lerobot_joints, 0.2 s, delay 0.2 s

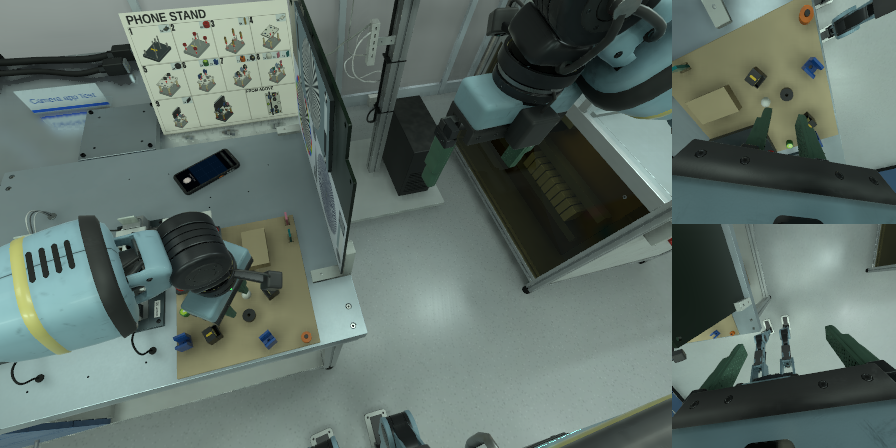R joints 108 39 -64 111 -75 115 -104, 393 -179 348, 0 0 -100, 0 -100 0, 110. L joints 110 43 -111 119 86 -73 -52, 391 183 103, 0 0 -100, -80 60 0, 34. Torso joints 492. Base. Camera 195 80 655, 46 -18 -87, -30 -95 4
{"right_j1.pos": 108.1, "right_j2.pos": 38.7, "right_j3.pos": -64.1, "right_j4.pos": 111.0, "right_j5.pos": -75.4, "right_j6.pos": 115.2, "right_j7.pos": -103.6, "right_grip.pos": 100, "left_j1.pos": 110.1, "left_j2.pos": 42.9, "left_j3.pos": -111.3, "left_j4.pos": 118.6, "left_j5.pos": 85.8, "left_j6.pos": -73.0, "left_j7.pos": -51.7, "left_grip.pos": 31, "t1.pos": 492.1, "forward.pos": 0.0, "left.pos": 0.0, "turn_left.pos": 0.0}

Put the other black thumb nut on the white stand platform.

{"right_j1.pos": 108.1, "right_j2.pos": 38.8, "right_j3.pos": -64.1, "right_j4.pos": 111.1, "right_j5.pos": -75.3, "right_j6.pos": 115.2, "right_j7.pos": -103.5, "right_grip.pos": 100, "left_j1.pos": 103.8, "left_j2.pos": 40.5, "left_j3.pos": -115.1, "left_j4.pos": 116.5, "left_j5.pos": 78.2, "left_j6.pos": -68.0, "left_j7.pos": -44.6, "left_grip.pos": 31, "t1.pos": 492.0, "forward.pos": 0.0, "left.pos": 0.1, "turn_left.pos": 0.0}
